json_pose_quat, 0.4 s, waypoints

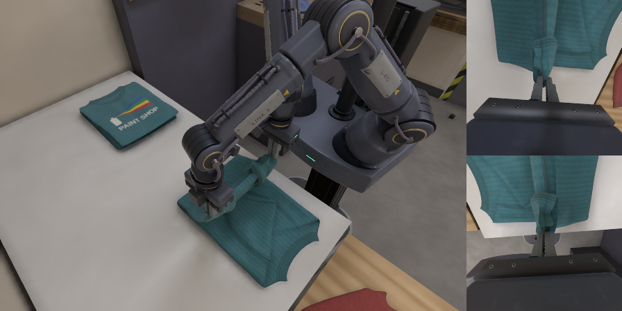R 293 4 165, 0 0 -100, 17 -98 0, 3. L 542 49 164, 0 0 -100, -17 98 0, 7. Base. Camera 706 357 756, -40 -53 -75, -80 60 0
{"right": {"position": [0.293, 0.004, 0.165], "rotation": [0.002, -0.996, -0.087, 0.000], "gripper": 0.003}, "left": {"position": [0.542, 0.049, 0.164], "rotation": [0.000, 0.088, -0.996, 0.002], "gripper": 0.007}, "base": [0.000, 0.000, 0.000]}

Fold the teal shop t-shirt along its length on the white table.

{"right": {"position": [0.292, 0.006, 0.163], "rotation": [0.001, -0.996, -0.088, 0.000], "gripper": 0.001}, "left": {"position": [0.542, 0.051, 0.162], "gripper": 0.008}}
